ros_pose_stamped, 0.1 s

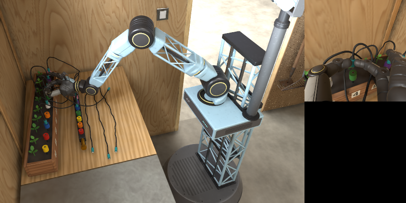R 922 -380 1059, 88 -45 -14, -45 -89 -1, 4, tips 0 -21 159, 30 97 175, 0 7 163, -30 96 175. Base. Camera 823 1014 2073, -28 -70 -66, -93 36 2
pose: {position: {x: 0.9218, y: -0.3798, z: 1.0592}, orientation: {x: 0.735, y: -0.180, z: 0.637, w: 0.149}}
gripper: {position: 0.0042}
thumb: {thumb_x: 0.0000, thumb_y: -0.0208, thumb_z: 0.1594}
index: {index_x: 0.0303, index_y: 0.0967, index_z: 0.1751}
middle: {middle_x: 0.0000, middle_y: 0.0067, middle_z: 0.1627}
ring: {ring_x: -0.0303, ring_y: 0.0965, ring_z: 0.1753}
base: {forward: 0.0000, left: 0.0000, turn_left: 0.000}

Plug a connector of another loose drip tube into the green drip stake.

pose: {position: {x: 0.9230, y: -0.3819, z: 1.0546}, orientation: {x: 0.734, y: -0.180, z: 0.638, w: 0.149}}
gripper: {position: 0.0000}
thumb: {thumb_x: 0.0000, thumb_y: 0.0074, thumb_z: 0.1396}
index: {index_x: 0.0303, index_y: 0.0956, index_z: 0.1757}
middle: {middle_x: 0.0000, middle_y: -0.0333, middle_z: 0.1246}
ring: {ring_x: -0.0303, ring_y: 0.0954, ring_z: 0.1759}
base: {forward: 0.0001, left: 0.0000, turn_left: -0.001}
